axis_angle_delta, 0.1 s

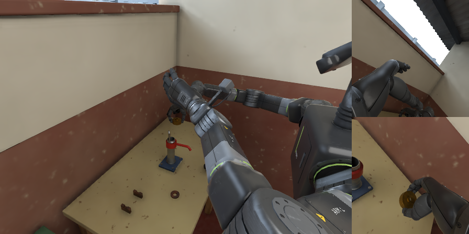R 636 -279 162, 1 -1 -100, 97 26 0, 44, tips 15 16 124, 24 75 125, 6 75 125, -10 42 57, -22 42 51. L 467 32 519, 25 -97 -2, -90 -23 -38, 96, tips 15 12 123, 21 -106 124, 4 -106 125, -13 -107 122, -28 -104 102. Base. Camera 246 612 724, 35 -80 -49, -91 -41 2

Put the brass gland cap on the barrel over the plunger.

right position: -1.4 5.2 4.2; rotation: 0.02 0.03 1.00 13.5; gripper: 2.9; thumb: 0.2 2.6 -0.6; index: -0.2 -1.4 -0.3; middle: 0.0 -1.3 -0.4; ring: -0.1 0.1 -0.1; little: 0.0 0.0 -0.1
left position: 0.0 0.0 0.0; rotation: 0.58 -0.81 0.09 0.1
base: 0.0 0.0 0.0
